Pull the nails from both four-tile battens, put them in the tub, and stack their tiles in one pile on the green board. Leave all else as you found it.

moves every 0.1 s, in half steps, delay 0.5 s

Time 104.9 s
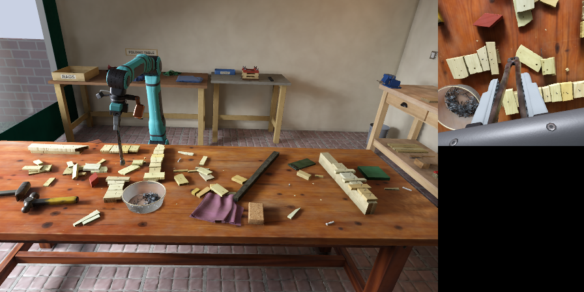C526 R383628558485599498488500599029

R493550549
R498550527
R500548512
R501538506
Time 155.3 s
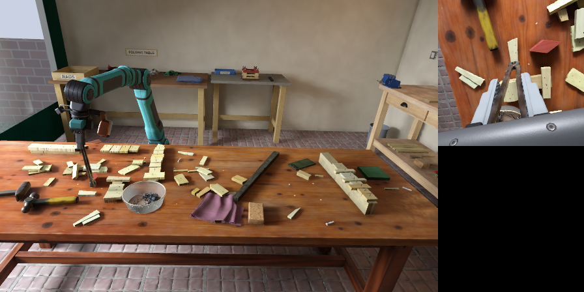C526 R360632511485599498488500599029

R530486619
R531490625
R529494627498500502500
R527494627
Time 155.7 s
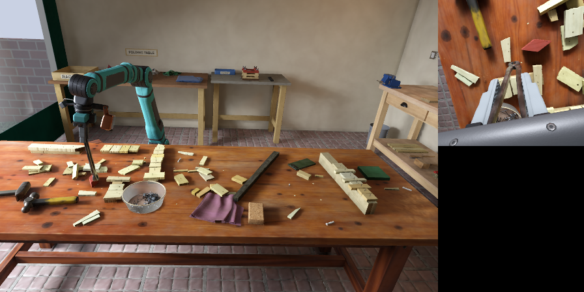C526 R362627519485599498488500599029

R527496627499500504500
R529494627
R529496627
R531494627500500502500
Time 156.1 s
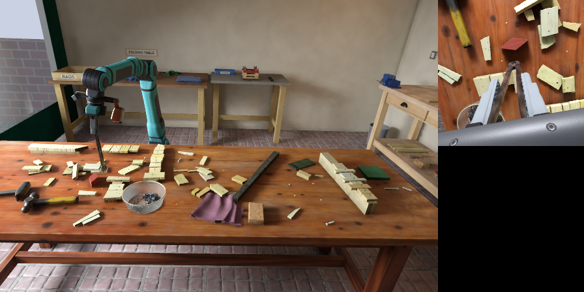C526 R366626538483599498488500599029

R529496625
R528502621500500502500
R525514614500500502500
R522532602
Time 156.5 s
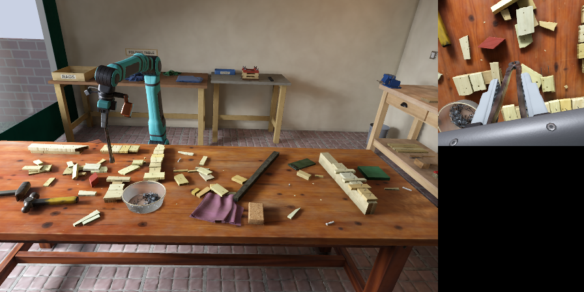C526 R370625557481598497488500599029

R520548586500500502500
R514558563
R510560543
R505556524
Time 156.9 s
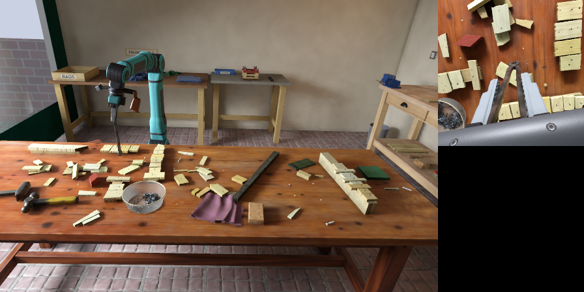C526 R374626576480598497488500599029

R502550514
R501538506
R501528504500500500510
R500518502500500500504
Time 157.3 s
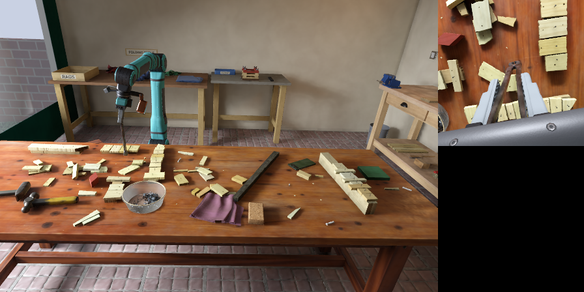C526 R377635589479598497488500599029

R500514502
hold
R500508502
R500510502499500504500
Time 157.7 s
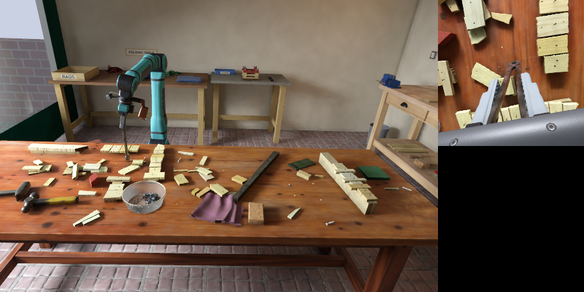C526 R377642591479598498488500599029

R498516502501500508537
R499516506512500511500
R497514510528498510540
R495514507542498509535
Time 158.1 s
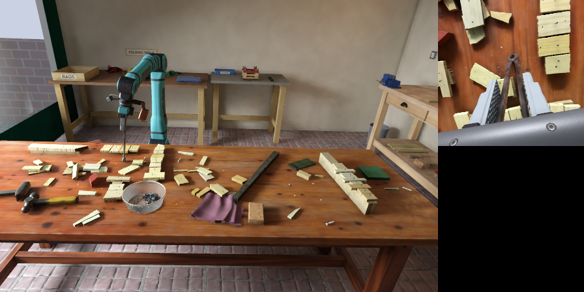C526 R378644591479598497488500599033

R496514501549500507500
R497518492551500507500
R498522484550500509500
R498530486539500507500
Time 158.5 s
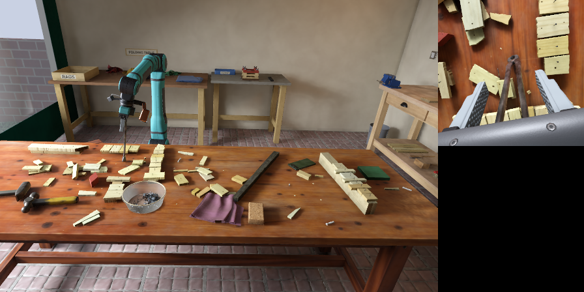C526 R378644591476597499488498599076

R495536493527500506500
R492538501
R491538507
hold
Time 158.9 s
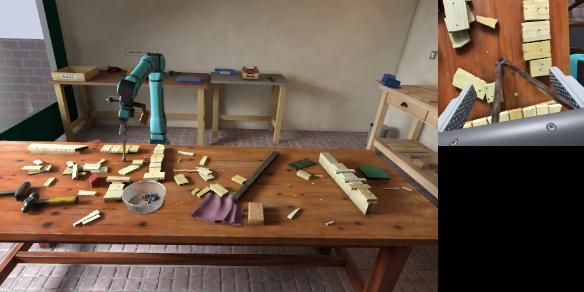C526 R378643590473594521488475596100

R489536512
R488526516503500504500
R489516520494500503500
R488514528488500504500
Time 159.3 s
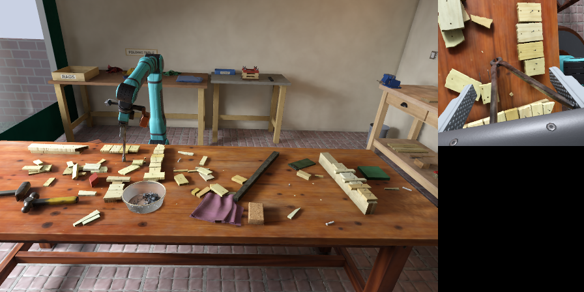C526 R379643588472591531488465593100

R490514532484500502500
R491514525488500504500
R492514517494500503500
hold
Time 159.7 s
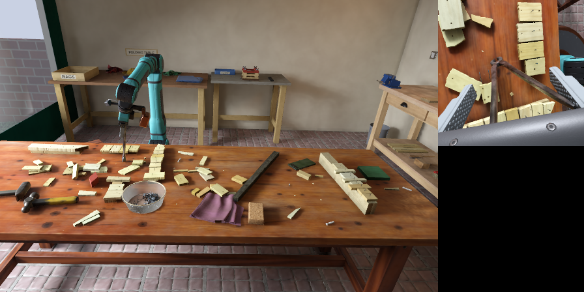C526 R379643588473592529488467594100

R495514507
hold
hold
R488512504504496497503
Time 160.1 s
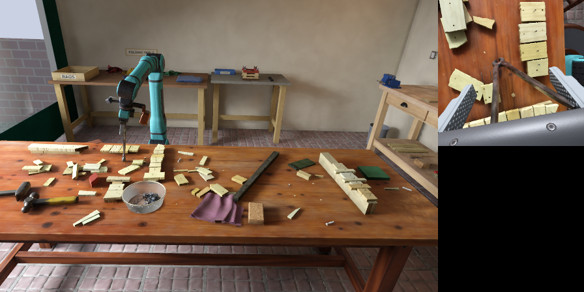C526 R378643591473594521488475596100

R482510500505492491500
R472510500506486483500
R466508501507484479500
R464510503507482479500
R468510502508484481500
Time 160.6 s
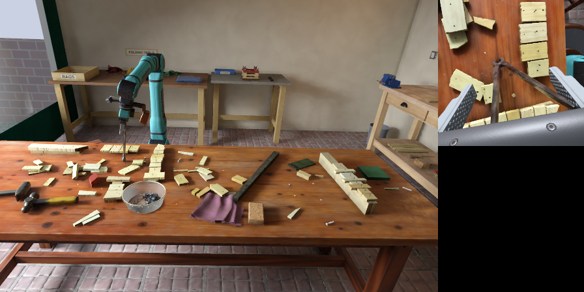C526 R378643591473594521488475596100

R478512503
R486514504
hold
hold
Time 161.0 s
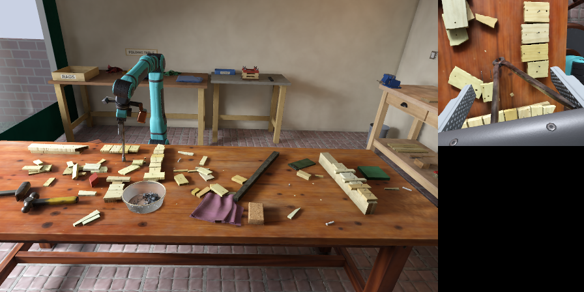C526 R374643591480596521479475595103

hold
hold
R499506504504498501503
R501502504504498501507
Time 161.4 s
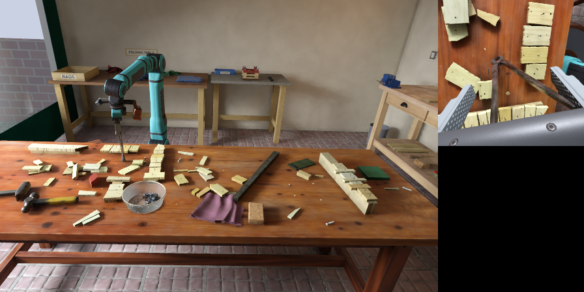C526 R371643590486597521472475593103

R501500504
R499500504502496502500
R496502499500478502500
R491502493498456500500
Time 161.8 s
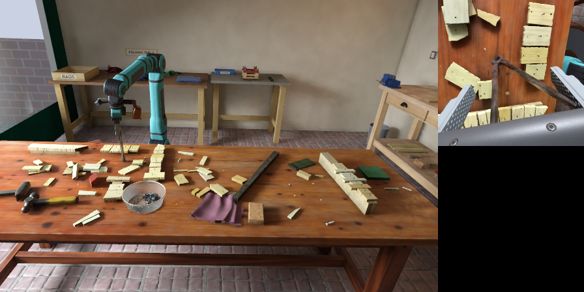C526 R371643591486597521472476593103

R488502487496436499500
R489504481496422497500
R493504477491414493500
R500506472488410487500
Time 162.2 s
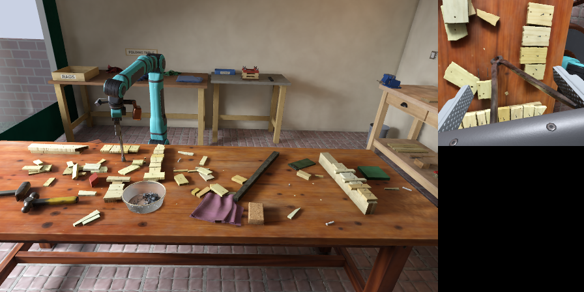C526 R371643591486596522471475592110

R506506473485412482500
R511506476485418480500
R510504483488440485500
R507502489493464491460
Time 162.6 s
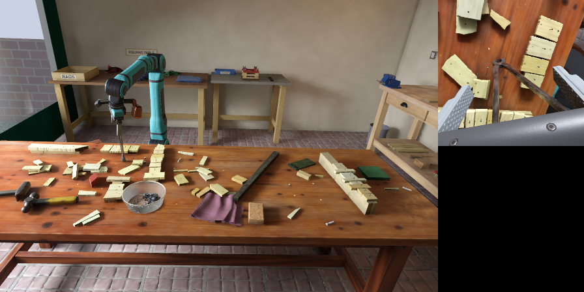C526 R369643589482597516447477582110

R503502496496482497460
R502502500498494498460
R500502502500498500460
R500502502500500500467
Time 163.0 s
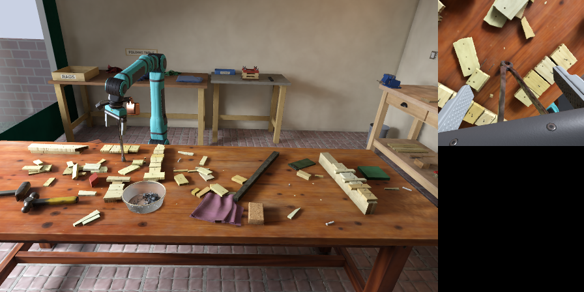C526 R370644584487599500412489546110

hold
R500500502498504500500
R499498504496522503500
R497496508495546505500
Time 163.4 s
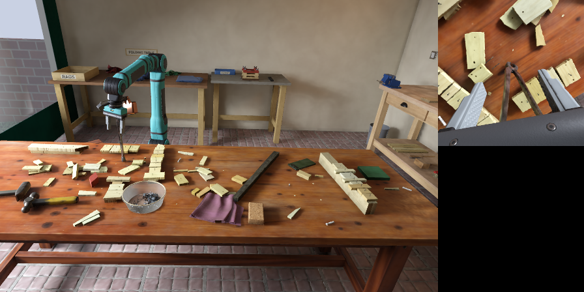C526 R371644583490599496407492536069

R500496512495570507500
R504496516493586509500
R510496517495594509500
R516498514495592511500
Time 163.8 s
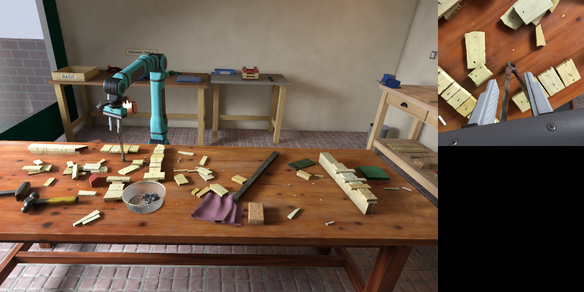C526 R371644583490599497407492536036

R515500508497568506500
R512500500499540504488
hold
hold
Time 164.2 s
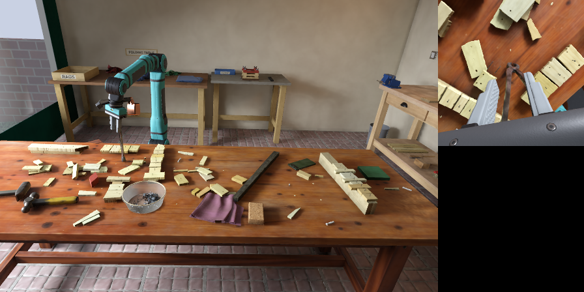C526 R371644584487599498422491562036

hold
R502498502500500500476
hold
hold
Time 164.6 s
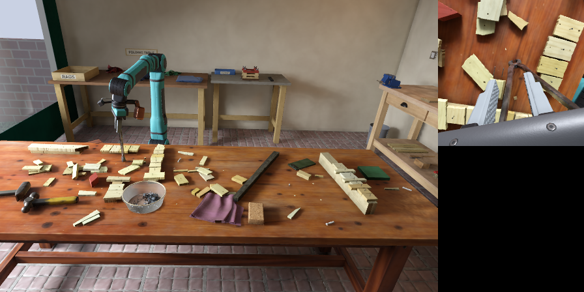C526 R373644585482598502453490588028

R500498502
hold
hold
hold
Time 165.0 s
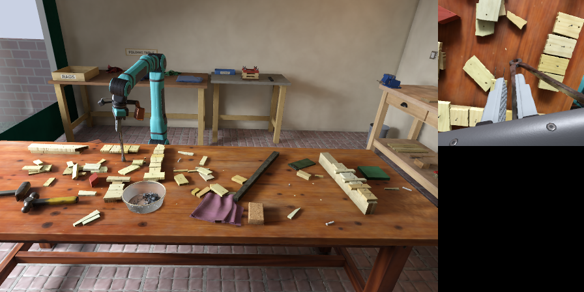C526 R373644585482598502456490589007

hold
hold
R498498502
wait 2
R500454500
R501414494
R507390475500506500500
R512396454500510500500
R518422425500516500500
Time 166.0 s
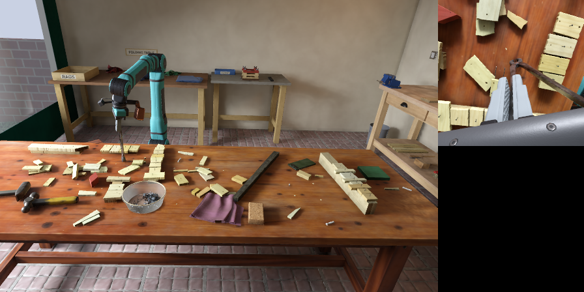C526 R373644585482598502455490589007

R523444402500520502500
R528466381498524500500
R530482367498528500500
R533490358500528500500
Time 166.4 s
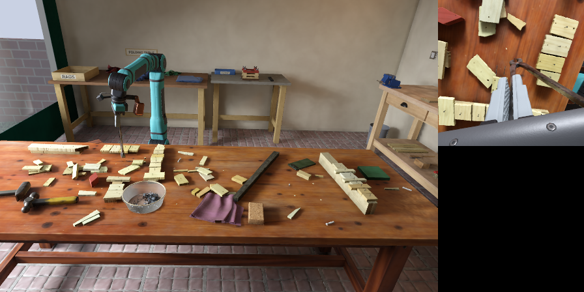C526 R373633583482598503457490589007

R533492356500528500500
R532490363500524500500
R531488373500520500500
R528484391500514500500
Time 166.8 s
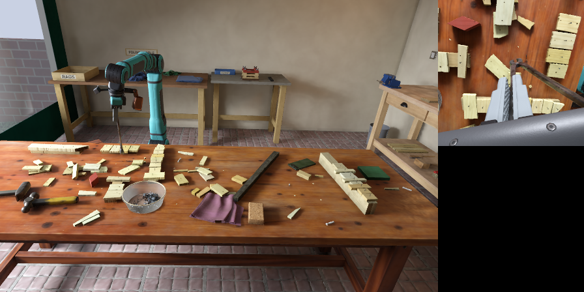C526 R376625570483598504465490593007

R522480412
R516480437
R511482460498502500500
R505488477
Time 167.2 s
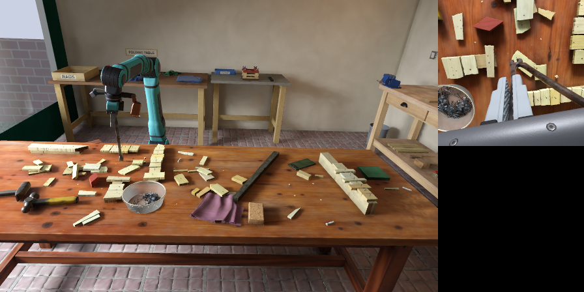C526 R382624545484598507481490598007

hold
hold
hold
R500494502502500500500
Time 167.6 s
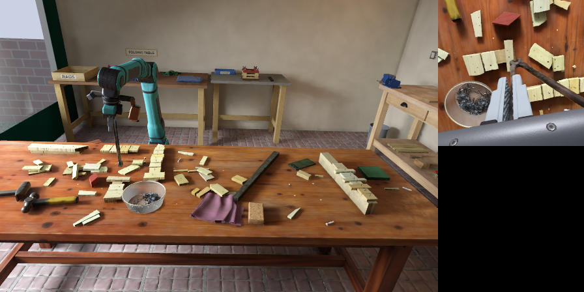C526 R385622532484598508485490598007

hold
hold
R501496504
hold
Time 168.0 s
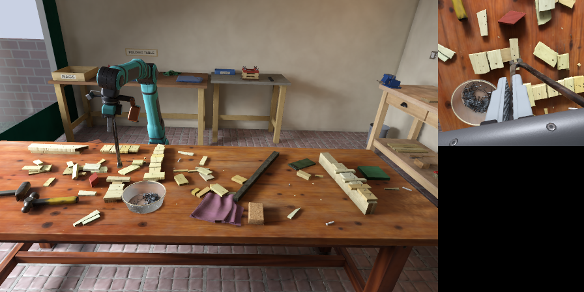C526 R386621529484598507486491599007

hold
hold
hold
R501494504
hold
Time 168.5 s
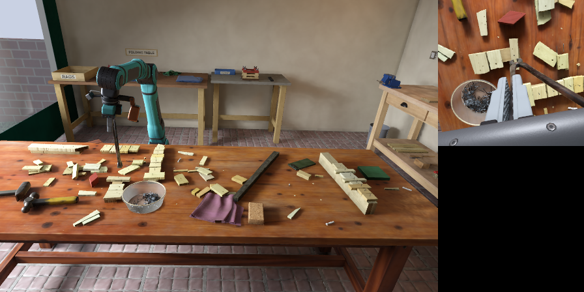C526 R386621529484598508486490599007

hold
R507520507500500502500
R511544509
R511564509
R505568507500500502500
R497558504
R492544503
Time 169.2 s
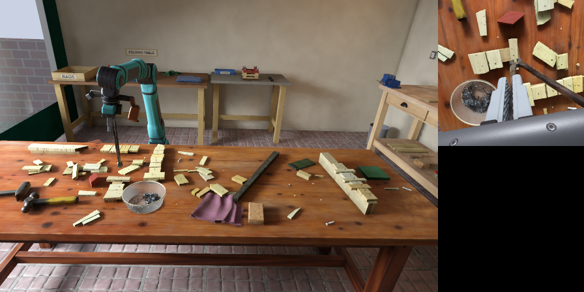C526 R386621530484598508486490599007

R486528500
R482516500
R480506499
R484500500
